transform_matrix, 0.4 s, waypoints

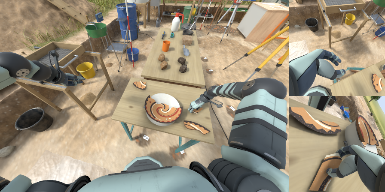R 466 -434 837, 5 -17 -98, -18 97 -18, 40, tips 13 13 104, 20 68 105, 5 62 105, -9 33 55. L 585 289 1117, 47 -64 -61, -27 -76 59, 22, tips 12 -22 104, 20 -56 105, 5 -56 105, -9 -34 55. Base. Head -6 52. Camera 148 -27 1491, 60 -5 -80, -10 -99 -1
right matrix: -0.983 -0.176 0.047 0.466 -0.182 0.968 -0.171 -0.434 -0.015 -0.177 -0.984 0.837; gripper: 0.040; thumb: 0.013 0.013 0.104; index: 0.020 0.068 0.105; middle: 0.005 0.062 0.105; ring: -0.009 0.033 0.055
left matrix: 0.841 -0.270 0.469 0.585 0.111 -0.762 -0.638 0.289 0.529 0.588 -0.611 1.117; gripper: 0.022; thumb: 0.012 -0.022 0.104; index: 0.020 -0.056 0.105; middle: 0.005 -0.056 0.105; ring: -0.009 -0.034 0.055
base: 0.000 0.000 0.000
head: -0.103 0.906

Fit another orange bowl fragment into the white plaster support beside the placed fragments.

right matrix: -0.983 -0.168 0.074 0.466 -0.182 0.934 -0.307 -0.428 -0.017 -0.315 -0.949 0.835; gripper: 0.032; thumb: 0.013 0.020 0.104; index: 0.020 0.072 0.105; middle: 0.005 0.055 0.105; ring: -0.009 0.034 0.055
left matrix: 0.842 -0.268 0.469 0.585 0.112 -0.763 -0.636 0.289 0.528 0.588 -0.612 1.117; ring: -0.009 -0.034 0.056
head: -0.101 0.904
